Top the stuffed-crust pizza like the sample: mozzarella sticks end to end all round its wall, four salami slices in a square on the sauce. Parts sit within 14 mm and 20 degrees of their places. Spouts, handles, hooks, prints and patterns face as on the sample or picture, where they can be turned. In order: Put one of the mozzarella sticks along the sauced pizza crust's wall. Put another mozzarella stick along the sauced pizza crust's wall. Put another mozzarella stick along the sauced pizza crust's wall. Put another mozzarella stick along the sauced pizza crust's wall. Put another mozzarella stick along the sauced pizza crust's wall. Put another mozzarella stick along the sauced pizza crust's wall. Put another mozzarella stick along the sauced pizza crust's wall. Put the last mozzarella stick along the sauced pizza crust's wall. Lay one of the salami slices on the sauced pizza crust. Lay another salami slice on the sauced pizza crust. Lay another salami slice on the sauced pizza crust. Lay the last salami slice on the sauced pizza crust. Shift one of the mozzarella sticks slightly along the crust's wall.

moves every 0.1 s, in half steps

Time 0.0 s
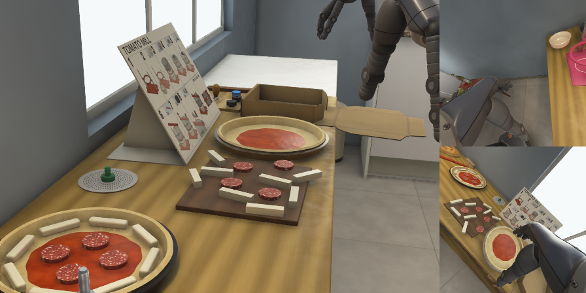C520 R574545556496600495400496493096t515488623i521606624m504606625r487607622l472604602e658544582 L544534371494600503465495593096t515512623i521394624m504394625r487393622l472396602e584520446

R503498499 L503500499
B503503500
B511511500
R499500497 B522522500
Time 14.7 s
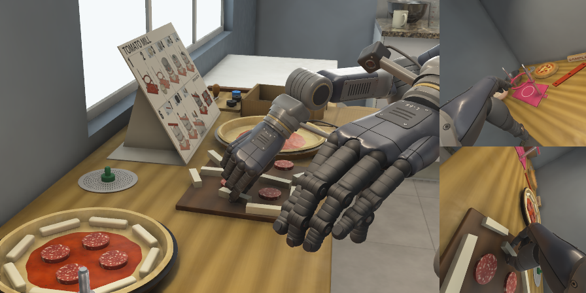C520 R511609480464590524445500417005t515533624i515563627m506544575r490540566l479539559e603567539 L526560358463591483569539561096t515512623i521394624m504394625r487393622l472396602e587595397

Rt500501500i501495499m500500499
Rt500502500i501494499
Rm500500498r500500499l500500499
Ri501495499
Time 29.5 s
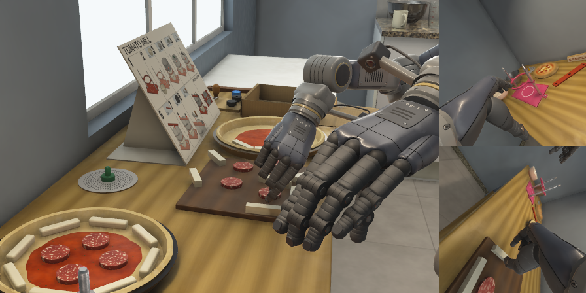C520 R526601467458590510477500403015t515526624i515567625m507544574r490541566l478539560e604567541 L526560359463591483569539561096t515512623i521394624m504394625r487393622l472396602e587595397

R496520503
R491540505
R495540502
R500528500
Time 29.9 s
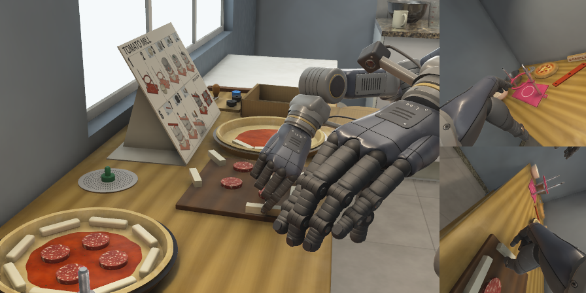C520 R524607467459591510477500403015t515526624i515567625m507544574r490541566l478539560e605569540 L526560359463591483569539561096t515512623i521394624m504394625r487393622l472396602e587595397

R502514501500502500500
hold
hold
hold
Rt501503500i500496500
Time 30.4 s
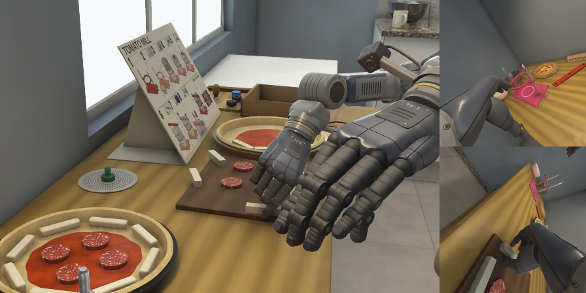C520 R524609467459591510476500403014t514527624i515567625m507544574r490541566l478539560e606570539 L526560358463591483569539561096t515512623i521394624m504394625r487393622l472396602e587595397

Rt500509500i500495500
Rt500507500i500495500
Rt501505500i501495500
Rt502504500i501495500
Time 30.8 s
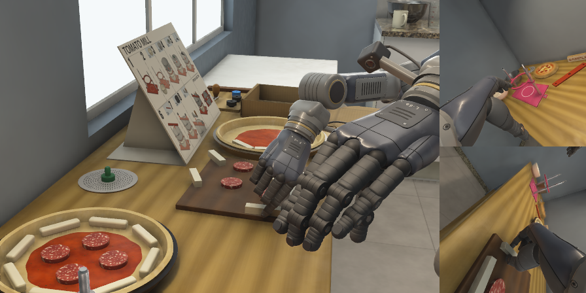C520 R524609467459591510476500403006t514532625i516561626m507544574r490541566l478539560e606570539 L526560359463591483569539561096t515512623i521394624m504394625r487393622l472396602e587595397

Rt501502500i500499500m500500499
Rt502503499i500498499r500500499l500500499
Rt501504499
R503498499m500499499
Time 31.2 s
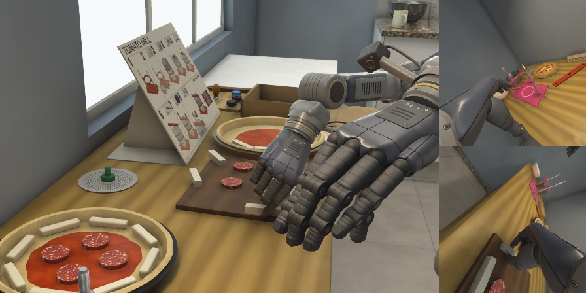C520 R524609467459591510476500403005t514533625i516561625m507544574r490541565l478539559e606570539 L526560359463591483569539561096t515512623i521394624m504394625r487393622l472396602e587595397

R503476499i500498500r500500499l501500499
R504450506
R509436533502504501500e500472527
R516436563502510501500e518474542
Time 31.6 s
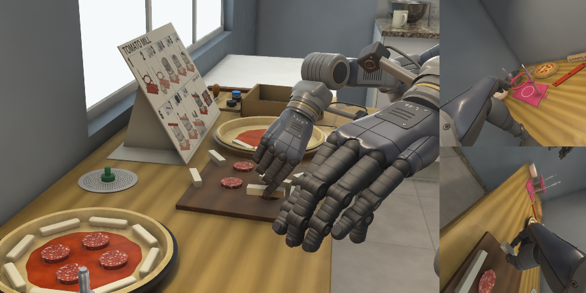C520 R525599472459590512474501403004t514534624i515561626m507543573r490540565l479539558e605566542 L526560358463591483569539561096t515512623i521394624m504394625r487393622l472396602e587595397

R525456587501514498500e540490546
R528480598501514498500e557504543
R528494602503516499500e563506539
R526498602503518499500e563506535
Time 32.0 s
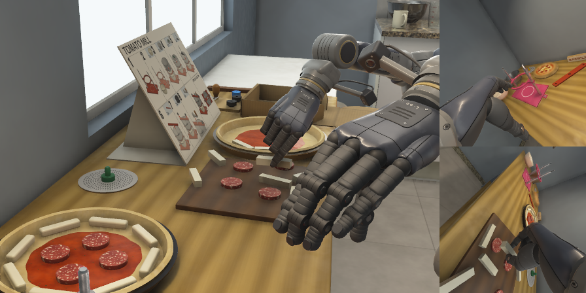C520 R531595494461590517463502407004t514534624i515561626m507543573r490540565l479539558e617566552 L526559359463591483569539561096t515512623i521394624m504394625r487393622l472396602e587595397

R526500602503518499500e564506529
R526500603503520499500e562504523
R526498603503522499500e559502520
R526498602504522497500e556502518
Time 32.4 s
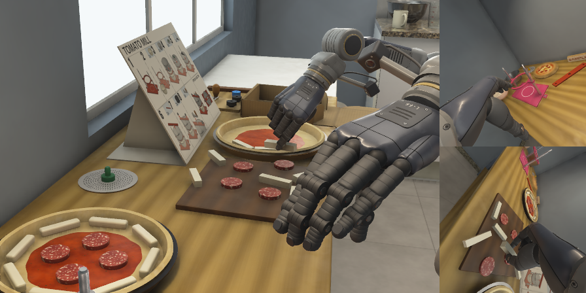C520 R536595517465590524449503414004t514534624i515561626m507543573r490540565l479539558e631567557 L526559359463591483569539561096t515512623i521394624m504394625r487393622l472396602e587595397

R526498602504520497500e551500514
R526498602503520499500e549498513
R526500602503522499500e546496511
R526500602504522497500
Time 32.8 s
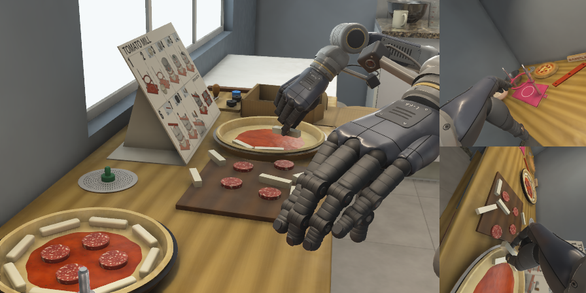C520 R542595539470590531436505423004t514534624i515561626m507543573r490540565l479539558e643567560 L526559359463591483569539561096t515512623i521394624m504394625r487393622l472396602e587595397

R526498603502520496500
R526498603501518498500
R526502602503518499500
R526506602504518497500e525488508
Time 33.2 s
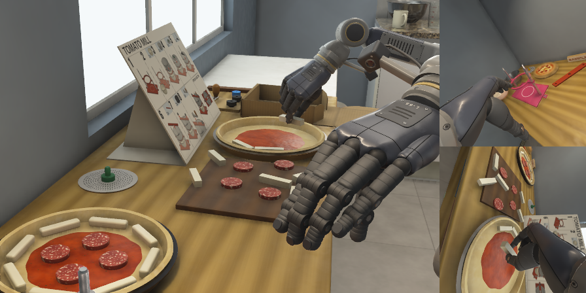C520 R548595562476590536426507433004t514534624i515561626m507543573r490540565l479539558e650567561 L526559359463591483569539561096t515512623i521394624m504394625r487393622l472396602e587595397

R526512599504516497500e521488508
R525518592501512498500e514494502
R520522574500510500500e509500500
R514520553502506501500
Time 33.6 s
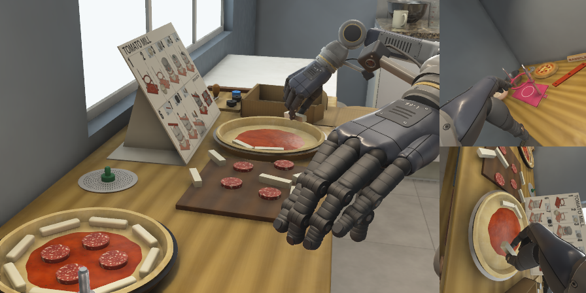C520 R552600581481590538420508440004t514534624i515561626m507543573r490540565l479539558e654565562 L526559359463591483569539561096t515512623i521394624m504394625r487393622l472396602e587595397

R508512526
R504502506
hold
hold
hold
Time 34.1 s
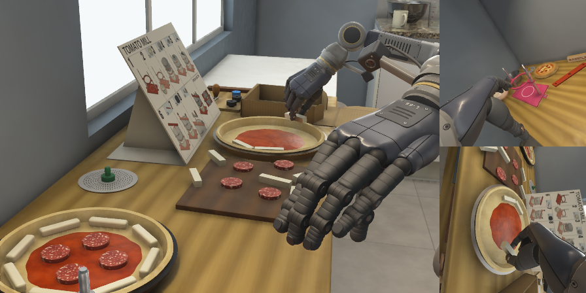C520 R553601583481590539420509440004t514534624i515561626m507543573r490540565l479539558e654565561 L526559359463591483569539561096t515512623i521394624m504394625r487393622l472396602e587595397

hold
R500500496
hold
hold
hold
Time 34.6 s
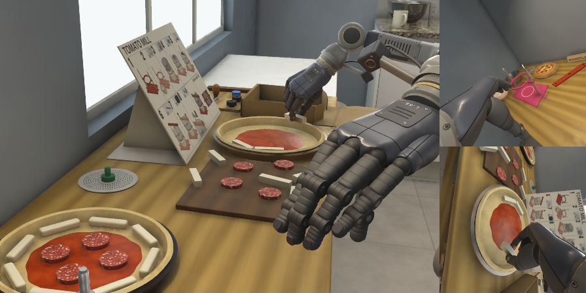C520 R553601583481590539420509440004t514534624i515561626m507543573r490540565l479539558e654566561 L526559359463591482569539561096t515512623i521394624m504394625r487393622l472396602e587595397

R507520503500498500500
R514542509500496500500
R512542508
R505530503
